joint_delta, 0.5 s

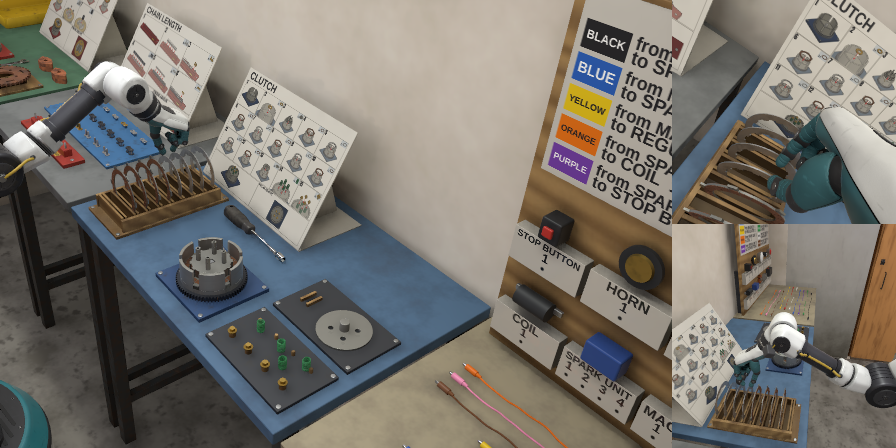R joints 38 3 83 6 -83 7, 623 -239 1012, 1 12 -99, 100 -8 0, 3, tips 15 34 124, 16 60 125, 6 43 74, -10 40 66, -21 39 60. Torso joints 432. Base. Camera -190 -1542 1852, 61 56 -57, 71 -70 7

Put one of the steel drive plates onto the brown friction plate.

R482494479493538502501t500500500i500500500m500500499r500500500l500500500 B500500500
